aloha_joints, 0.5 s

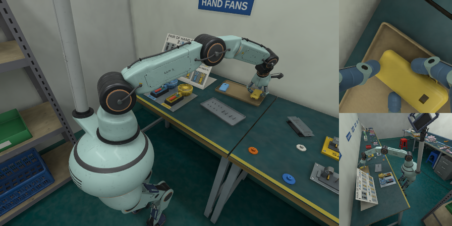R joints 23 61 41 20 49 142, 723 -259 44, 42 4 -91, -90 -9 -43, 46, tips 0 -30 146, 28 14 147, -28 15 146. Torso joints 258. Base. Camera -263 -483 572, 56 54 -63, 70 -72 0
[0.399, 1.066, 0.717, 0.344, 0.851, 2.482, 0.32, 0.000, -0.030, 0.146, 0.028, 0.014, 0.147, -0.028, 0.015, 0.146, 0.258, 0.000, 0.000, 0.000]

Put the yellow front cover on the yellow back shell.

[0.422, 0.911, 1.013, 0.541, 0.880, 1.914, 0.22, 0.000, -0.030, 0.146, 0.023, 0.013, 0.146, -0.024, 0.014, 0.145, 0.258, 0.000, 0.000, 0.000]
